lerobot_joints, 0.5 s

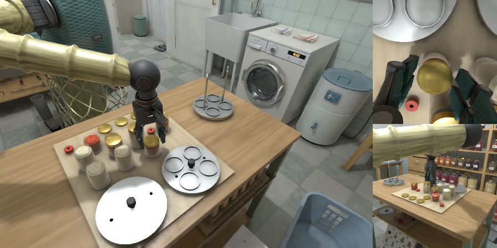R joints 106 46 64 93 100 75 -105, 809 -283 80, 0 0 -100, -52 -85 0, 60. Torso joints 629. Base. Camera 1171 -624 565, -41 64 -65, 82 57 3
{"j1.pos": 105.8, "j2.pos": 46.2, "j3.pos": 64.2, "j4.pos": 93.0, "j5.pos": 100.4, "j6.pos": 75.4, "j7.pos": -105.5, "grip.pos": 54, "t1.pos": 629.5, "forward.pos": 0.0, "left.pos": 0.0, "turn_left.pos": 0.0}

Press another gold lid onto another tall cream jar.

{"j1.pos": 109.6, "j2.pos": 46.9, "j3.pos": 64.9, "j4.pos": 94.9, "j5.pos": 102.5, "j6.pos": 78.7, "j7.pos": -102.6, "grip.pos": 54, "t1.pos": 629.6, "forward.pos": 0.1, "left.pos": 0.0, "turn_left.pos": 0.0}
